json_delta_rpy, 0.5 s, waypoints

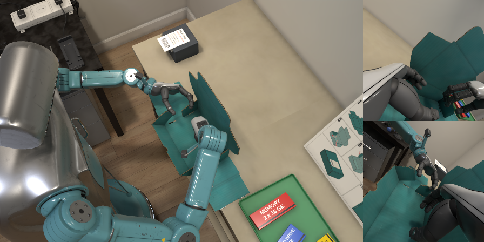R 493 -63 93, 0 0 -100, 24 97 0, 47, tips 15 16 124, 21 78 125, 4 78 125. L 491 71 93, 1 -100 -8, -99 -3 17, 57, tips 15 -11 125, 21 -82 125, 5 -83 125. Base. Camera 267 -524 1209, 16 44 -89, 90 -44 -6

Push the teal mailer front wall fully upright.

{"right": {"position": {"x": -103.2, "y": 55.7, "z": 6.6}, "rotation": {"roll": 0.0, "pitch": 0.2, "yaw": 0.1}, "grip": 0.50, "thumb": {"thumb_x": -0.3, "thumb_y": -0.6, "thumb_z": 0.0}, "index": {"index_x": 0.0, "index_y": 0.3, "index_z": 0.0}, "middle": {"middle_x": 0.0, "middle_y": 0.1, "middle_z": 0.0}}, "left": {"position": {"x": -0.3, "y": 0.0, "z": -1.3}, "rotation": {"roll": 0.0, "pitch": 0.3, "yaw": -0.1}, "thumb": {"thumb_x": 0.1, "thumb_y": 0.0, "thumb_z": 0.0}, "index": {"index_x": 0.0, "index_y": -0.2, "index_z": 0.0}, "middle": {"middle_x": -2.0, "middle_y": 1.0, "middle_z": 1.0}}, "base": {"forward": -0.1, "left": -0.1, "turn_left": 0.0}}
